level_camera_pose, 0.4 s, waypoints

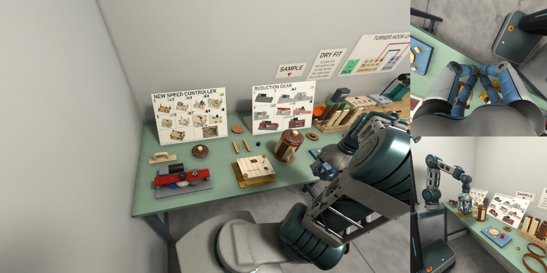R 487 562 335, 1 100 1, -100 1 4, 14, tips 0 -16 158, 16 0 157, 0 17 158, -17 0 158. Base. Camera 698, 0 71 70, 100 0 0
R622641334501600501400501504014t500500500i500500500m500500500r500500500 B500500500

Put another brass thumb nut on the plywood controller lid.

R609636332500600500408500460000t500510495i489500494m500487493r514500493
